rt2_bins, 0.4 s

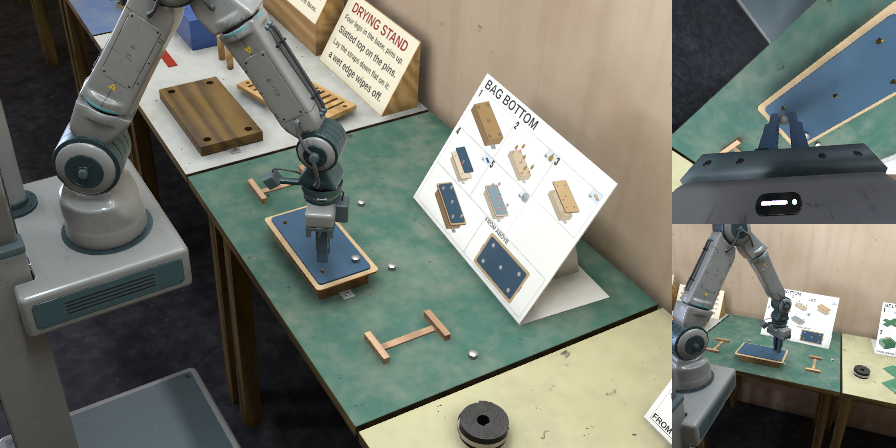R 376 -249 93, 0 0 -100, 56 83 0, 14. Base. Camera -189 -1349 1090, 38 70 -60, 88 -48 0

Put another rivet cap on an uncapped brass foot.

0 127 128 109 128 128 128 255 128 128 128
